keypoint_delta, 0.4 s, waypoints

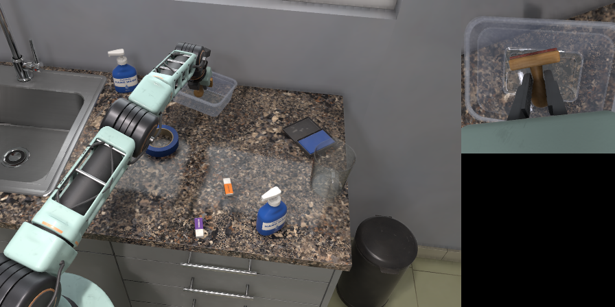R -73 998 1186, 11 88 46, 97 -1 -22, 19. Camera 1049, 2 75 67, 100 -2 0

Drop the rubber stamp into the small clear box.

R500521500485501503513501497
